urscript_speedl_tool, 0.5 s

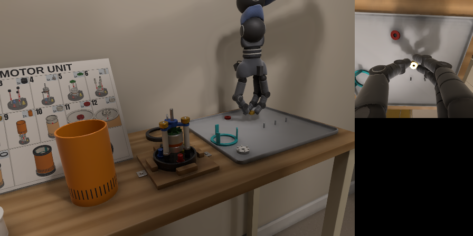R 245 255 800, 0 100 0, 92 0 39, 8, tips 0 -19 176, 15 6 177, -15 18 178. Base. Camera 307, -2 32 95, 100 7 0

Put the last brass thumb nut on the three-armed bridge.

speedl(in_tool([-0.069, -0.192, -0.082, -0.01, 0.01, -0.67]), a=5)
rq_move(255)
set_thumb([0.000, 0.000, 0.000])
set_index([0.000, 0.000, 0.000])
set_middle([0.000, 0.000, 0.000])
set_base([0.000, 0.000, 0.000])
